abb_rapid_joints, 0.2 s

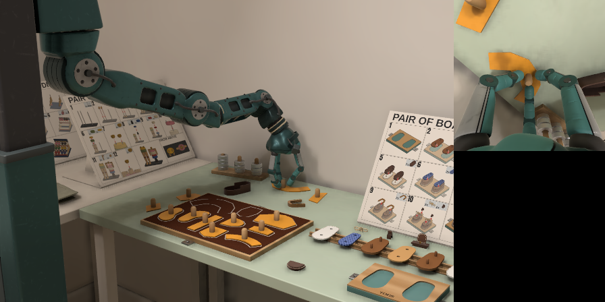R joints 8 62 29 -35 -70 -119, 686 -141 783, -1 0 -100, -45 89 0, 25, tips 0 -20 152, 18 10 153, -18 10 152. Torso joints 535. Base. Camera -736 -1102 1349, 74 61 -27, 63 -77 -1
MoveAbsJ [7.6,62.2,29.4,-34.5,-70.2,-118.9], vmax, fine, tool0;
g_MoveTo 24.6;
Set_thumb [0.0,-20.3,152.2];
Set_index [17.9,10.3,152.5];
Set_middle [-18.1,10.5,152.5];
Set_torso [535.4];
Set_base [0.0,0.0,0.0];

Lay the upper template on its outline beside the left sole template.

MoveAbsJ [7.7,62.3,28.6,-34.7,-69.6,-118.4], vmax, fine, tool0;
g_MoveTo 20.1;
Set_thumb [0.0,-17.2,151.3];
Set_index [13.9,7.8,150.5];
Set_middle [-14.2,8.0,150.5];
Set_base [-0.1,0.0,0.0];
